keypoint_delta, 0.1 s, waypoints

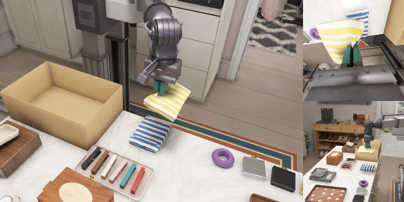R 51 468 610, 0 100 0, -92 0 38, 5. Camera 693, 3 65 76, 100 -5 0

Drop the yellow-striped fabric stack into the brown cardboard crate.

R424500520496500502505500499
